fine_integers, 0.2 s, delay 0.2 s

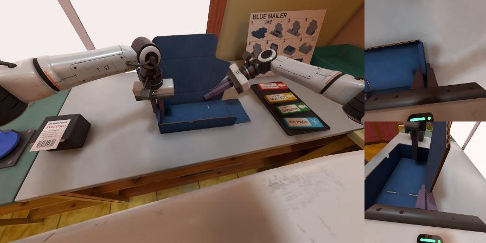R 533 -229 42, 9 81 -58, 100 -9 1, 2. L 480 -2 21, 1 0 -100, 10 100 0, 10. Base. Head -14 54. Camera 138 -17 428, 57 -14 -81, -23 -97 0
53267,-22937,4194,-17353,-15901,-9114,207,48027,-246,2078,1503,31257,55,961,0,0,0,-2369,9415

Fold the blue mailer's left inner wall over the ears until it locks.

53423,-22978,3894,-17349,-15896,-9098,0,47961,-238,-69,1625,31406,104,884,-1,1,2,-2387,9413
